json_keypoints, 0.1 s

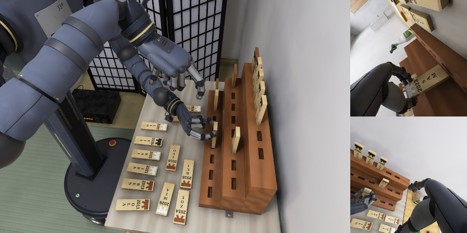R 540 -102 1205, 0 -1 -100, 100 0 0, 96, tips 15 -12 123, 24 105 124, 6 106 125, -10 40 67, -21 39 59. L 616 18 931, 98 20 -6, -20 98 0, 30, tips 15 -24 124, 24 -69 125, 7 -69 125, -10 -42 56, -22 -41 51. Base. Camera 708 -489 1585, -27 60 -76, 93 36 -5
{"right": {"points": [540.7, -101.8, 1325.2, 482.4, -102.4, 1205.3, 598.4, -102.4, 1205.0], "thumb": [15.0, -12.3, 123.0], "index": [23.7, 105.4, 124.3], "middle": [6.1, 106.3, 125.3], "ring": [-10.2, 40.3, 66.7], "little": [-21.1, 38.8, 59.4]}, "left": {"points": [498.5, -6.1, 937.3, 610.7, 42.8, 930.6, 620.8, -6.1, 930.6], "thumb": [15.3, -24.3, 124.1], "index": [23.8, -69.2, 125.1], "middle": [6.7, -69.3, 124.9], "ring": [-10.1, -42.4, 56.1], "little": [-21.8, -41.5, 50.8]}, "base": [0.0, 0.0, 0.000]}

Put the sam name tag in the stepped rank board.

{"right": {"points": [540.6, -101.9, 1325.2, 482.4, -102.2, 1205.3, 598.4, -102.3, 1205.1], "thumb": [14.9, -12.0, 123.1], "index": [23.8, 105.4, 124.3], "middle": [5.4, 106.3, 125.3], "ring": [-10.2, 40.4, 66.2], "little": [-20.8, 38.8, 59.4]}, "left": {"points": [497.6, -6.0, 932.8, 610.9, 36.7, 925.9, 618.4, 2.1, 925.9], "thumb": [18.1, -54.2, 113.4], "index": [21.8, -53.6, 120.5], "middle": [5.5, -55.6, 119.2], "ring": [-10.2, -42.6, 55.9], "little": [-21.4, -41.5, 50.7]}, "base": [0.0, -0.1, 0.000]}
